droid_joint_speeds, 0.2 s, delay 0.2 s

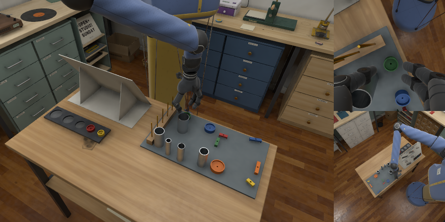R joints 90 32 -122 121 -62 -16 69, 558 -131 88, 1 0 -100, -28 96 0, 56, tips 0 -40 177, 15 38 178, -15 39 178. Torso joints 920. Base. Camera 1317 -474 853, -68 22 -70, 28 96 3

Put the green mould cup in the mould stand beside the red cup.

[-0.15, -0.03, -0.03, -0.12, 0.07, -0.10, -0.09, 0.63, 0.000, 0.000, 0.000, 0.000, 0.000, 0.000, 0.000, 0.000, 0.000, 0.001, 0.000, 0.000, 0.00]
